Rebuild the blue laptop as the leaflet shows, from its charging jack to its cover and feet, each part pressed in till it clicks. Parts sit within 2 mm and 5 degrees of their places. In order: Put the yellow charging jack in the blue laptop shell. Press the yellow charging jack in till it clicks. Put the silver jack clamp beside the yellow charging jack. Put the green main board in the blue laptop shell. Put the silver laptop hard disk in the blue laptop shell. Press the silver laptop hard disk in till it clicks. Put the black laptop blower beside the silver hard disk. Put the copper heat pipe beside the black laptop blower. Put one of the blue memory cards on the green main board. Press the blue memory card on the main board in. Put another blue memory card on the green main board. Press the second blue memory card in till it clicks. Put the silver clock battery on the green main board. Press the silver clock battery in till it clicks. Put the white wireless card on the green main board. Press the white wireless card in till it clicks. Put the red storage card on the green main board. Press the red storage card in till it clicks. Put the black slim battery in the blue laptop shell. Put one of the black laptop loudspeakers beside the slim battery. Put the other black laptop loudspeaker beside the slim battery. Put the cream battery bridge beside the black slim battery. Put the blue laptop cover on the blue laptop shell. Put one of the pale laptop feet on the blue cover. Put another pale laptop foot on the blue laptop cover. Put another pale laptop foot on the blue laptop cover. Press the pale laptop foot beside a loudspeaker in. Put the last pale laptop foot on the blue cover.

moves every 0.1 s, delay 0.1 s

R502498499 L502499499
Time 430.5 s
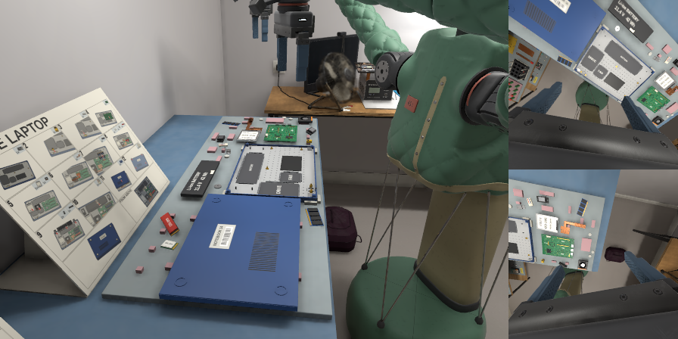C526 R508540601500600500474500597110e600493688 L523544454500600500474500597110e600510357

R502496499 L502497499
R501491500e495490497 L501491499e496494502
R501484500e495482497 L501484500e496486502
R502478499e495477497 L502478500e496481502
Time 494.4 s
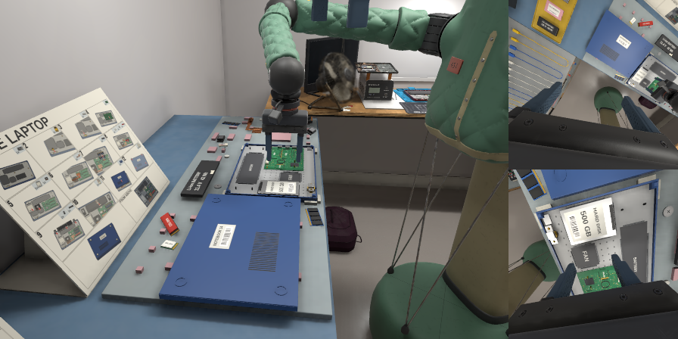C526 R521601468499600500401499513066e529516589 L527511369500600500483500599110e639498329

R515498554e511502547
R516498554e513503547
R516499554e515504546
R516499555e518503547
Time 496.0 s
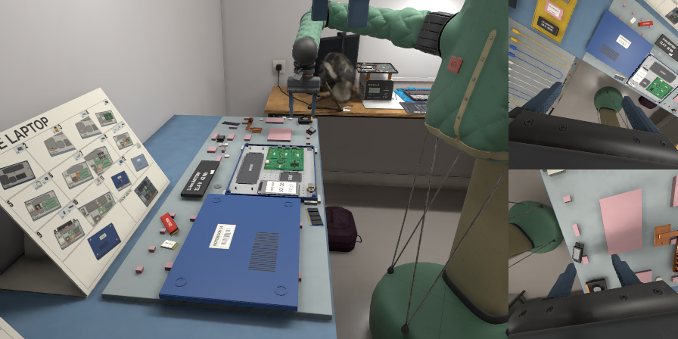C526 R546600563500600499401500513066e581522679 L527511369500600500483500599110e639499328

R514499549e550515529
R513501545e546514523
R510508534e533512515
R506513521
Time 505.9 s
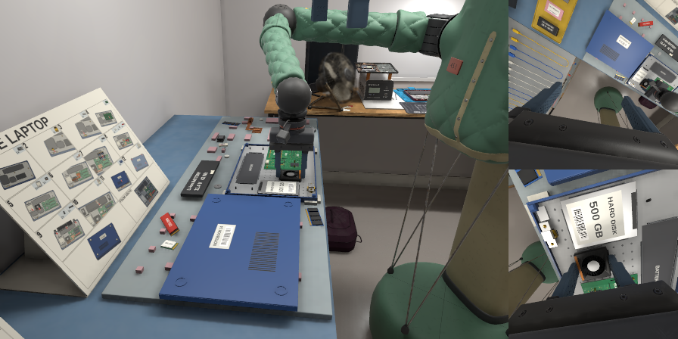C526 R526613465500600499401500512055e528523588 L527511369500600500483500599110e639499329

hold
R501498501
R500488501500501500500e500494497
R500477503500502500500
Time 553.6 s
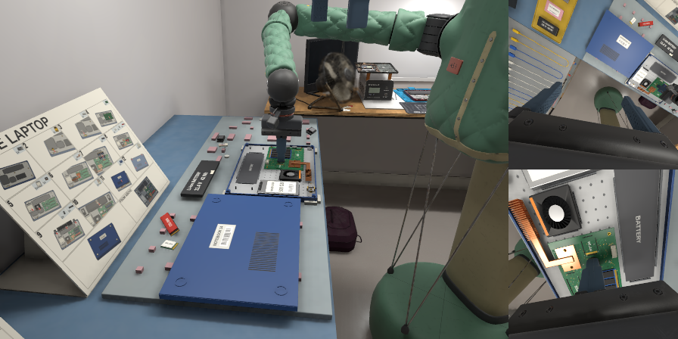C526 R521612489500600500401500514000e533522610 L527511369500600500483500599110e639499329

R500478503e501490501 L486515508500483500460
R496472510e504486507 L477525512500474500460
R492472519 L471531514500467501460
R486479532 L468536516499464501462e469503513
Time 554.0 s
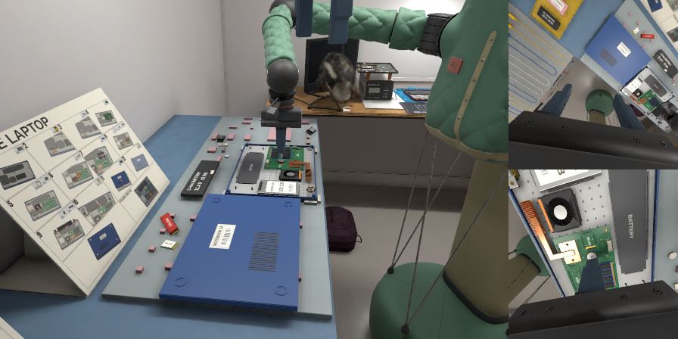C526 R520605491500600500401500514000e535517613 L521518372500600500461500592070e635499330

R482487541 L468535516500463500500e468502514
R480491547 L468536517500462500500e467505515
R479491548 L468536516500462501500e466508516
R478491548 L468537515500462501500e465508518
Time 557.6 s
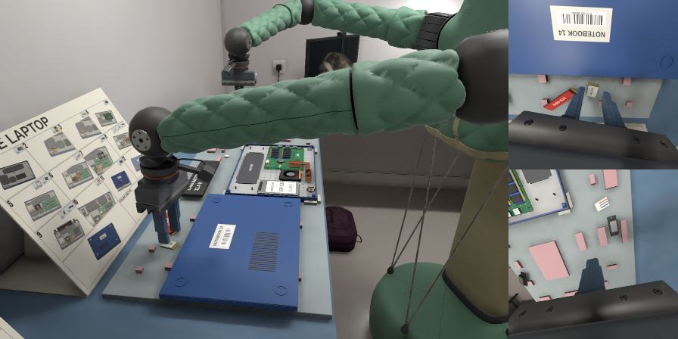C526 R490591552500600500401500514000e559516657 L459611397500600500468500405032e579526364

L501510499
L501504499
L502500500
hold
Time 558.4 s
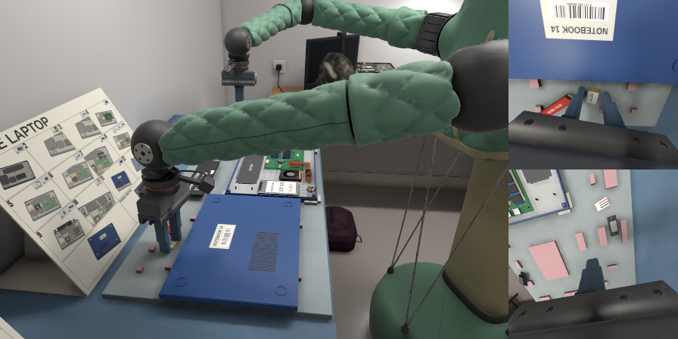C526 R490591552500600500401500514000e559516657 L459616397500600500468500405026e579529365

L501498500
L501497500
L501489500
L502479500
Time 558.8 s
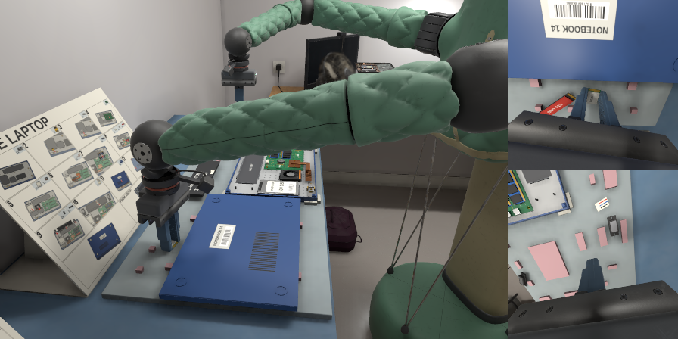C526 R490591552500600500401500514000e559516657 L459616397500600500468500405021e579529365

L504470503500498500500
L508467507500495500500e496487506
L515474517500490500500
L522485527500484500500
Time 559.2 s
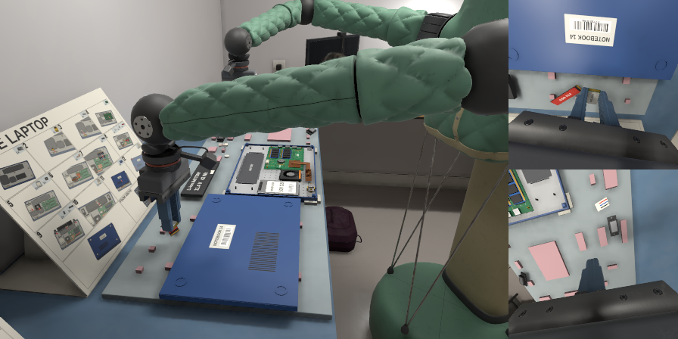C526 R490591552500600500401500514000e559516657 L460605398500600500471500404021e581522363

L527493536500478500500
L530497539500475499500
L532499542501475499500
L534499543501474500500
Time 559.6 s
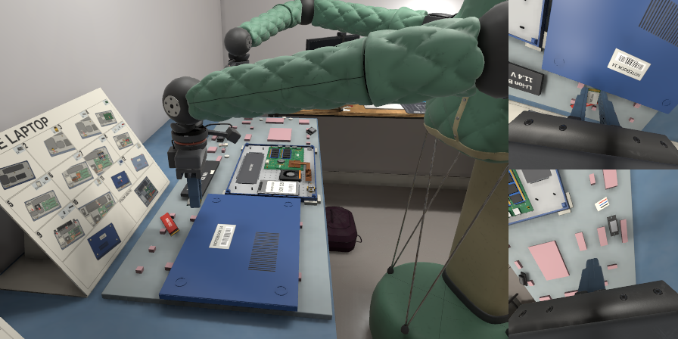C526 R490591552500600500401500514000e559516657 L472601416500600499506499400021e584517361

L534499543500474500500e495493507
L533498543500474500500e493491510
L533498544501474500500
L533499542501474499500
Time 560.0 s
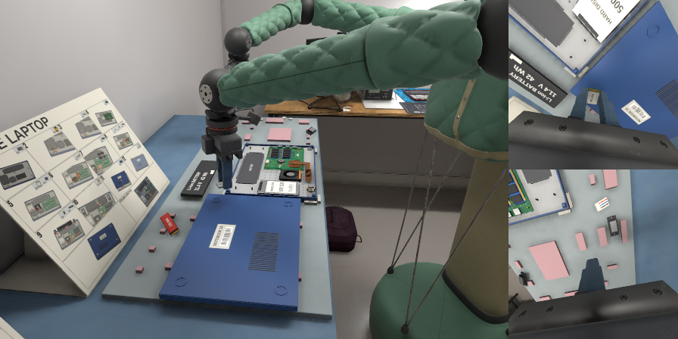C526 R490591552500600500401500514000e559516657 L486602435499600499544500410021e584511361

L533499542501474499500
L532499542500474500500
L533499542500474500500e487493518
L533499541500474499500e487493519
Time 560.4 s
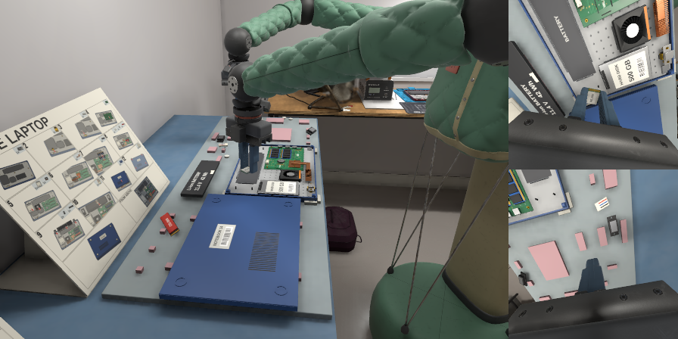C526 R489591552500600500401500514000e559516657 L500602455499600499576500435021e582508365

L533498541501474500500e486496520
L532499541501475500500e485496522
L529500537501477500500
L526503532500480500500
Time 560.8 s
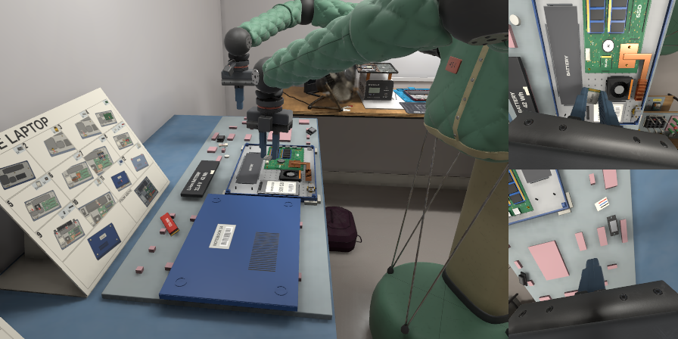C526 R490591552500600500401500514000e559516657 L513602473500600500595500468021e578502372

L518508522500486499500
L510514512501492499500
L506515505501496500500
L503511501
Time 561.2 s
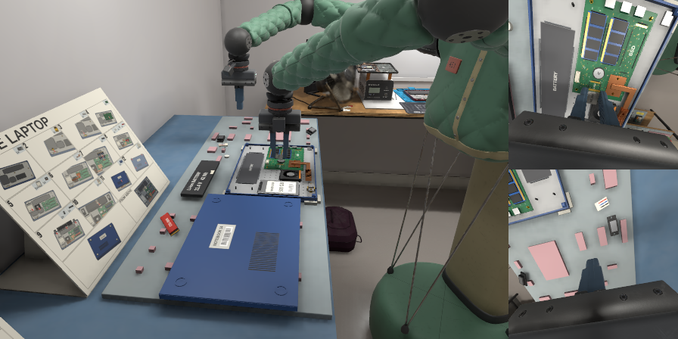C526 R489591552500600500401500514000e559516657 L519607482500600500599500487021e574502378

L502506500
L501502499
L501500499
hold
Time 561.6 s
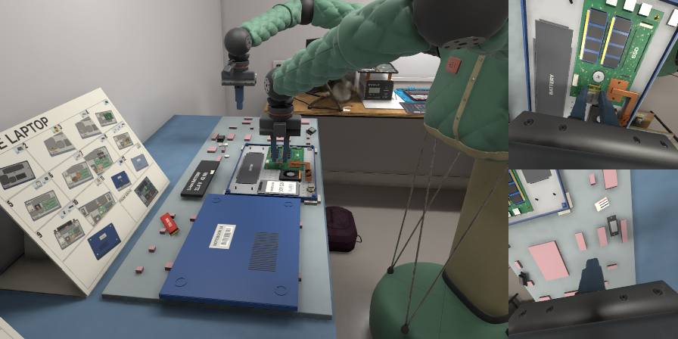C526 R490591552500600500401500514000e559516657 L519610482500600500599500487021e573504378

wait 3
L501502500
L501505500500499500500
L501506499
L501504499
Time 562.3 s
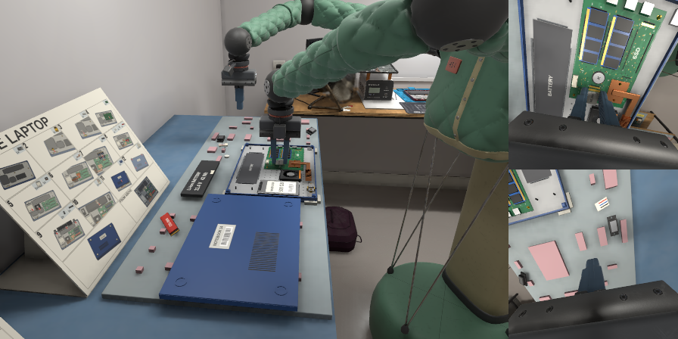C526 R490591552500600500401500514000e559516657 L519611482500600500599500488021e572505379

L501502499
L501500500
L501500499
hold
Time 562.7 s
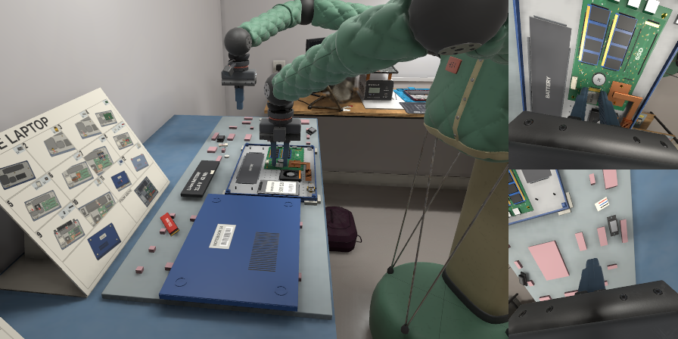C526 R490591552500600500401500514000e559516657 L519613482500600500599500488021e572506379

hold
L501500499500500500510
L501500499500500500505
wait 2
L501496500
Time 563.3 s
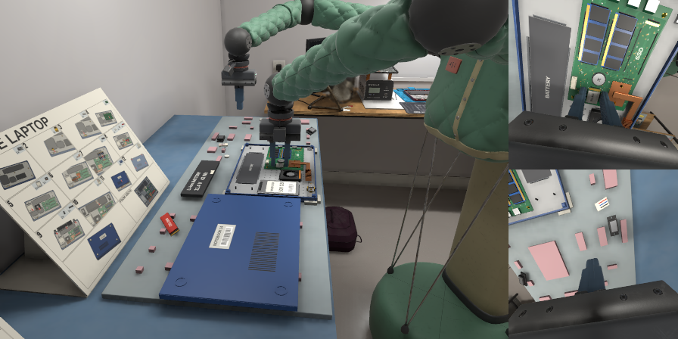C526 R490591552500600500401500514000e559516657 L519613482500600500599500488026e572506379

L501492500
L501492499
L502495499
hold
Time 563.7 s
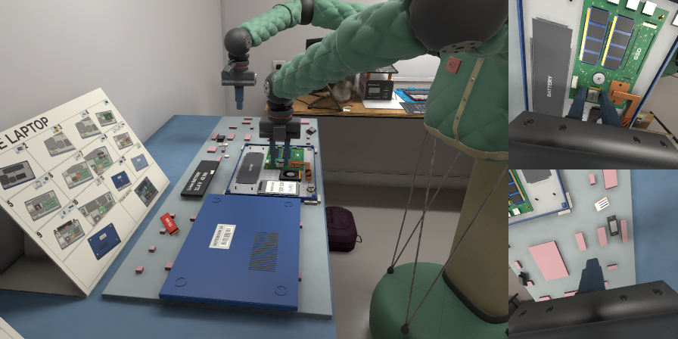C526 R489591552500600500401500514000e559516657 L519611482500600500599500488026e572505379

hold
hold
L501499499500500500474
hold
hold
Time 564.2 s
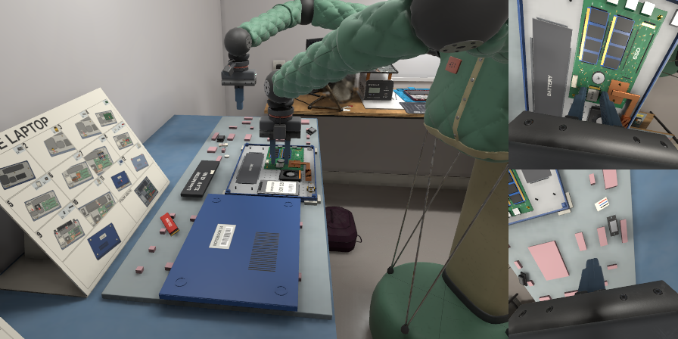C526 R489591552500600500401500514000e559516657 L520611482500600500599500488020e572505379

hold
L501499498
L500500496e497503504
L500501496
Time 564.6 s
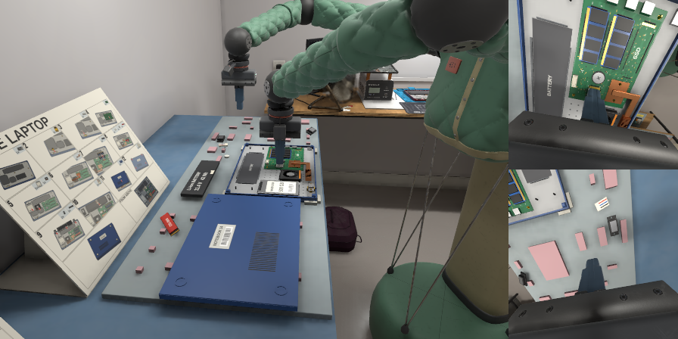C526 R490591552500600500401500514000e559516657 L519611482500600500599500488000e573505378

L501501498
hold
L501500500
hold
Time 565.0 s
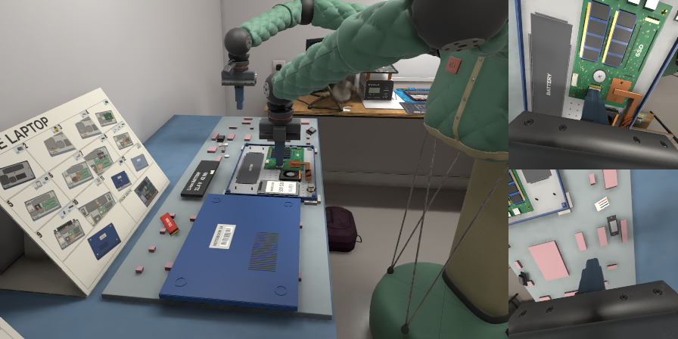C526 R490591552500600500401500514000e559516657 L519612481500600500599500488000e573505378

hold
L501502499
L501505499
L502506499
L502507500
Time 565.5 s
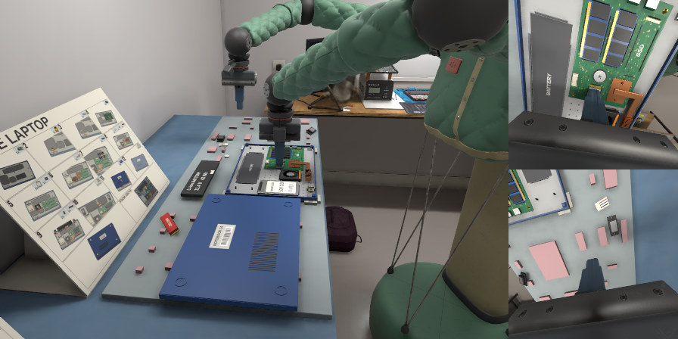C526 R490591552500600500401500514000e559516657 L519612481500600500599500488000e573505378

L502504500
L502502500
L502500500
L502499500
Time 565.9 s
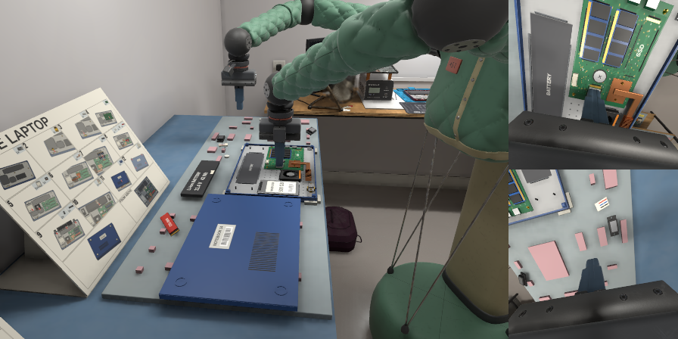C526 R489592552500600500401500514000e559516657 L519612481500600500599500488000e573505379

hold
hold
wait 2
R502498507 L501488499500501500532
R504498515 L500478498500502500500
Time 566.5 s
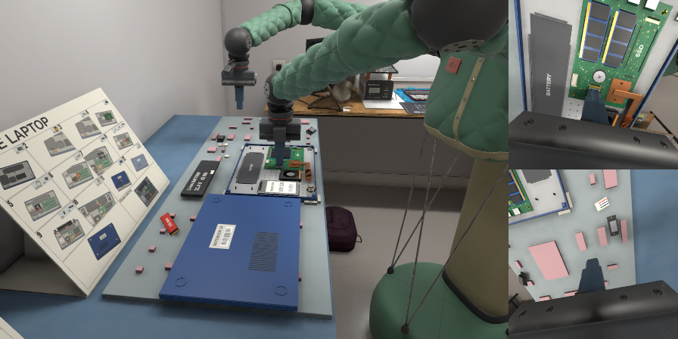C526 R490591552500600500401500514000e559516657 L519612481500600500599500488000e573505378

R506498524 L495474494500506500500
R507498529e514504516 L490478488500513500500
R506499528e512504513 L480486479500523500500
R505499521e509504510 L471494470500532500500
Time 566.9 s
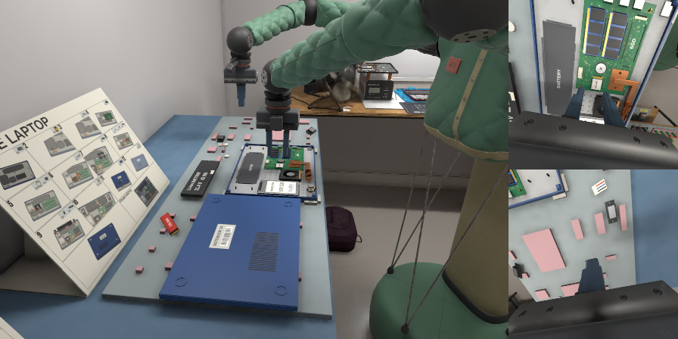C526 R491591562500600500401500514000e565517664 L517603479500600500597500477032e575502376

R503499513e504502504 L465499465500537500500
R502498508e501501501 L464500464500539500500
Re498504499 L463500462500542500500
L463498463500542501500
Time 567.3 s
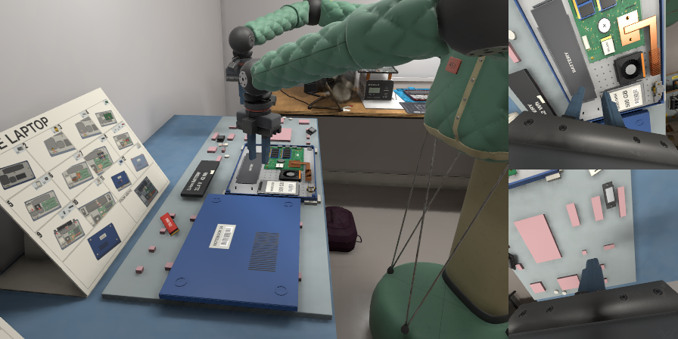C526 R492591570500600500401500514000e570517668 L502602464501600500572499431032e578507370

L463498463500541501500
L462499463500542501500
L463499464500542500500e492517506
L464499464500541500500e491516508
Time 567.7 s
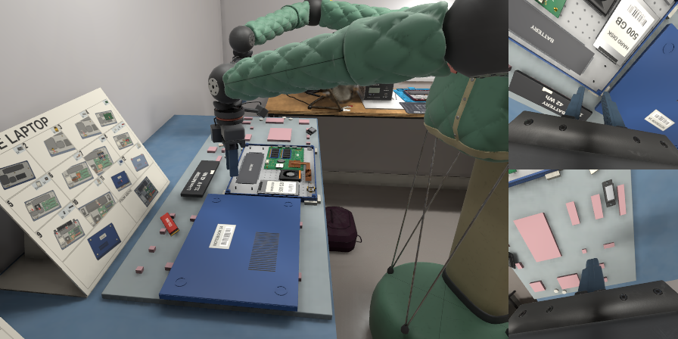C526 R492591570500600500401500514000e570518669 L485602448500600500517500401032e579513368

L463498463500541501500e490515510
L463499462500542501500
L463498464500542501500
L466498466500539501500
